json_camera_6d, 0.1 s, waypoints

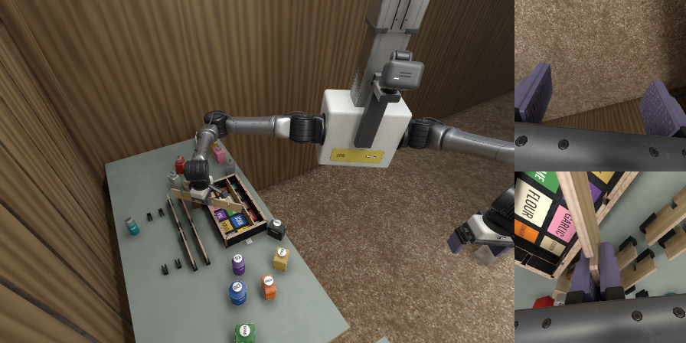R -203 114 1061, 4 68 74, -29 71 -64, 6. L 567 197 699, 0 72 70, -100 -6 5, 94. Camera 961, 0 -72 -70
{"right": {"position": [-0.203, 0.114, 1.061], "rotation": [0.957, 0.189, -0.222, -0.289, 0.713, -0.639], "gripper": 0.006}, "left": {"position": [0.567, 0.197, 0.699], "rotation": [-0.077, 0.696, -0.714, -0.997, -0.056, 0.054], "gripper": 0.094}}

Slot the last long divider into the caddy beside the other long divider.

{"right": {"position": [-0.172, 0.105, 1.074], "rotation": [0.829, 0.374, -0.415, -0.556, 0.630, -0.543], "gripper": 0.000}, "left": {"position": [0.568, 0.197, 0.699], "rotation": [-0.069, 0.696, -0.715, -0.998, -0.050, 0.047], "gripper": 0.094}}
